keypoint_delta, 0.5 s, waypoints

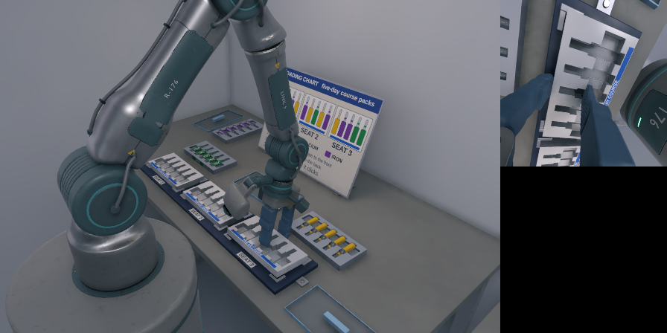R 36 677 766, -18 97 -14, -76 -22 -61, 48. Base. Camera 718, 0 52 86, 100 1 0

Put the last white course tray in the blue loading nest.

R493505498509497502517507509 B500500500
